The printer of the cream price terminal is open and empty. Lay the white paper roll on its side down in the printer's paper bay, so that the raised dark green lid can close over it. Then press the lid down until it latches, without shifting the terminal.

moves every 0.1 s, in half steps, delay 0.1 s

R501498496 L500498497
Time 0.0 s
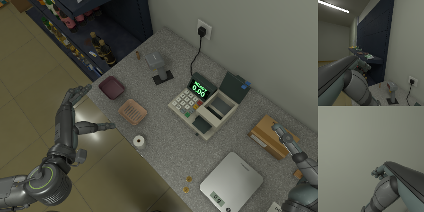C565 R568610284485486598599504516114t518487647i525624648m505625649r485625645l467623622e568699217 L441638313545566561552536422114t518513647i525376648m505376649r485375645l467377622e347620240

R501494496 L500494497
R501486496e499492502 L501486496e502488504
R498474496e499480502 L501474496e503474502
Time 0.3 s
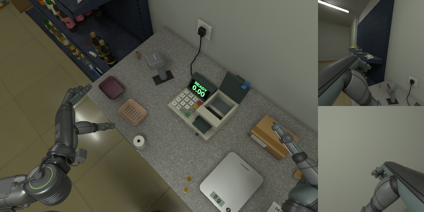C565 R568610284485486598599504516114t518487647i525624648m505625649r485625645l467623622e568699217 L440638313545566561552536422114t518513647i525376648m505376649r485375645l467377622e347620240

R499460494e497466500 L499460494e502460504
R499450494e499454502 L499450494e502452504
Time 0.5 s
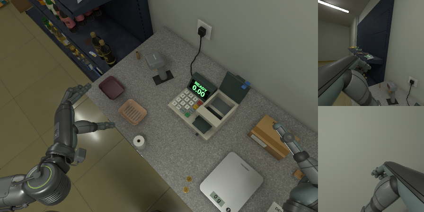C565 R568608284485486598599504516114t518487647i525624648m505625649r485625645l467623622e568697217 L441637313545566561552536422114t518513647i525376648m505376649r485375645l467377622e347618240

R501438496e500442500 L498438496e504444498
R500434497e500438500 L500434497e505442496
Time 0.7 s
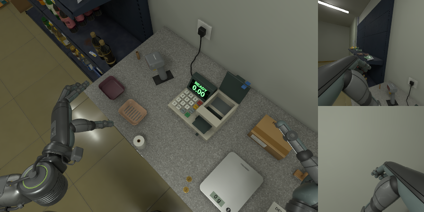C565 R568604284485486598599504516114t518487647i525624648m505625649r485625645l467623622e568693217 L440633313545566561552536422114t518513647i525376648m505376649r485375645l467377622e347614240

R500438497e500442500 L501438496e504444498
R499444494e500448500 L501444496e503446502
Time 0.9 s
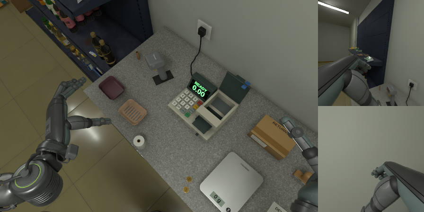C565 R568598284485486598599504516114t518487647i525624648m505625649r485625645l467623622e568687217 L440627313545566561552536422114t518513647i525376648m505376649r485375645l467377622e347609239

R501448496e500452500 L501446496e502448504
R501450496e500454500 L500448497e503448507
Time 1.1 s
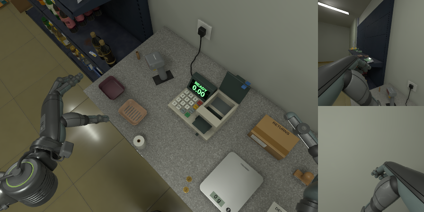C565 R568593284485486598599504516114t518487647i525624648m505625649r485625645l467623622e568682217 L440622313545566561552536422114t518513647i525376648m505376649r485375645l467377622e347604239

R501448496e499452502 L500446497e501448506
R501446496e499450502 L501446496e502446504
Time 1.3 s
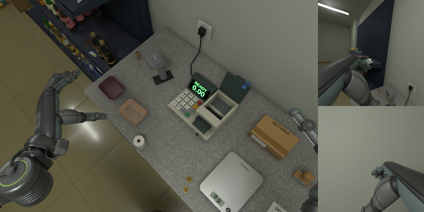C565 R568589284485486598599504516114t518487647i525624648m505625649r485625645l467623622e568678217 L440618313545566561552536422114t518513647i525376648m505376649r485375645l467377622e347600239

R499444494e499448502 L501444496e503446502
R499446494e499452502 L499448494e502446504
